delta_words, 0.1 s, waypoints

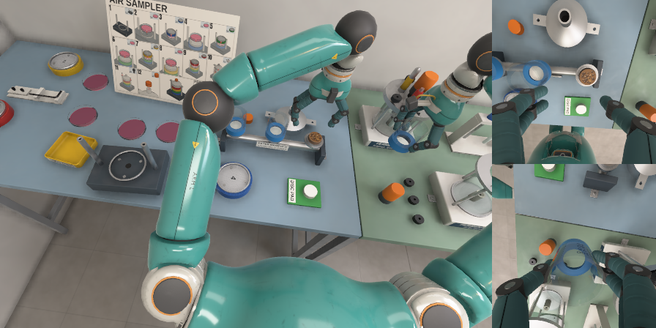R 444 463 377, 1 100 1, -10 -1 100, 50, tips 0 -34 145, 12 34 146, -12 32 146. L 214 479 430, -1 100 -1, 100 1 -10, 77, tips 0 48 145, 12 -47 146, -12 -47 146. Base. Camera 658, 6 86 51, 100 -7 0

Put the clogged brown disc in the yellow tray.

R right 19 up 3 near 7 ccw 2 close 14t500525492i500482496m500483496 L right 16 down 4 away 8 tipaway 1 tipright 1 open 1t500501501i500500500m500500500 B499500500
